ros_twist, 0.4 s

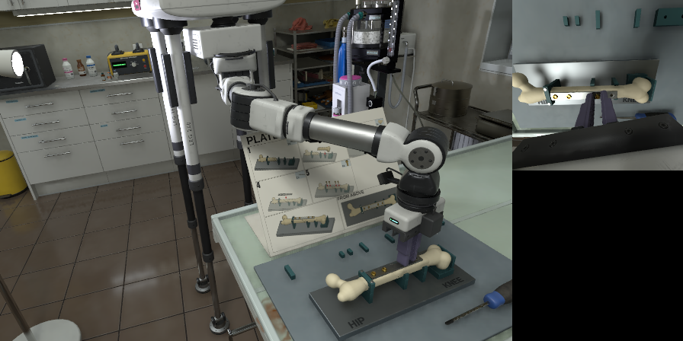R 906 57 90, 0 -1 -100, -12 99 0, 13. Base. Camera 1256 -398 552, -82 35 -45, 43 90 -7

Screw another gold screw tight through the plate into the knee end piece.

twist: {linear: {x: 0.000, y: 0.000, z: -0.001}, angular: {x: 0.00, y: 0.00, z: 0.01}}
gripper: {position: 0.000}
cmd_vel: {linear: {x: 0.000, y: 0.000}, angular: {z: 0.000}}
